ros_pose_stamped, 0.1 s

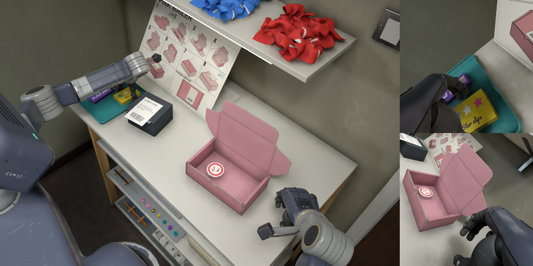R 478 -313 156, 15 14 -98, 76 62 20, 32, tips 15 23 124, 24 70 126, 6 70 125, -10 40 67, -22 39 59. L 593 409 22, 0 0 -100, -10 -100 0, 68, tips 15 -6 124, 24 -88 126, 6 -88 125, -10 -40 66, -21 -39 59. Base. Camera 14 -400 925, 52 40 -76, 65 -76 4
right_pose: {position: {x: 0.4775, y: -0.3130, z: 0.1558}, orientation: {x: 0.423, y: 0.900, z: 0.096, w: 0.036}}
right_gripper: {position: 0.0318}
right_thumb: {thumb_x: 0.0154, thumb_y: 0.0232, thumb_z: 0.1243}
right_index: {index_x: 0.0236, index_y: 0.0701, index_z: 0.1255}
right_middle: {middle_x: 0.0063, middle_y: 0.0699, middle_z: 0.1250}
right_ring: {ring_x: -0.0101, ring_y: 0.0404, ring_z: 0.0667}
right_little: {little_x: -0.0216, little_y: 0.0394, little_z: 0.0592}
left_pose: {position: {x: 0.5926, y: 0.4089, z: 0.0222}, orientation: {x: -0.999, y: 0.050, z: 0.001, w: 0.002}}
left_gripper: {position: 0.0676}
left_thumb: {thumb_x: 0.0148, thumb_y: -0.0056, thumb_z: 0.1244}
left_index: {index_x: 0.0237, index_y: -0.0884, index_z: 0.1257}
left_middle: {middle_x: 0.0062, middle_y: -0.0880, middle_z: 0.1251}
left_ring: {ring_x: -0.0100, ring_y: -0.0403, ring_z: 0.0659}
left_little: {little_x: -0.0211, little_y: -0.0387, little_z: 0.0593}
base: {forward: 0.0000, left: 0.0000, turn_left: 0.000}

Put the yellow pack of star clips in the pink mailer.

right_pose: {position: {x: 0.4773, y: -0.3131, z: 0.1559}, orientation: {x: 0.423, y: 0.900, z: 0.096, w: 0.036}}
right_gripper: {position: 0.0317}
right_thumb: {thumb_x: 0.0153, thumb_y: 0.0234, thumb_z: 0.1243}
right_middle: {middle_x: 0.0069, middle_y: 0.0694, middle_z: 0.1251}
right_ring: {ring_x: -0.0102, ring_y: 0.0402, ring_z: 0.0672}
right_little: {little_x: -0.0215, little_y: 0.0394, little_z: 0.0593}
left_pose: {position: {x: 0.5925, y: 0.4086, z: 0.0193}, orientation: {x: -0.999, y: 0.050, z: 0.000, w: 0.002}}
left_gripper: {position: 0.0675}
left_thumb: {thumb_x: 0.0147, thumb_y: -0.0055, thumb_z: 0.1244}
left_index: {index_x: 0.0237, index_y: -0.0886, index_z: 0.1257}
left_middle: {middle_x: 0.0061, middle_y: -0.0888, middle_z: 0.1251}
left_ring: {ring_x: -0.0101, ring_y: -0.0404, ring_z: 0.0661}
left_little: {little_x: -0.0208, little_y: -0.0387, little_z: 0.0593}
base: {forward: 0.0000, left: -0.0001, turn_left: 0.000}
